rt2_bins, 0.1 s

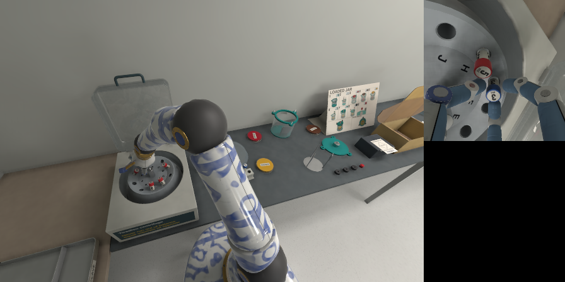R 553 303 154, 42 30 -86, 90 1 44, 25, tips 0 -21 147, 18 11 147, -18 10 146. Base. Camera 18 129 770, 68 -20 -71, -28 -96 0

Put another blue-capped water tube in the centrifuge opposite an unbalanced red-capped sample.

0 124 125 138 127 129 127 209 128 128 128 128 128 128 128 128 128 128 128 128
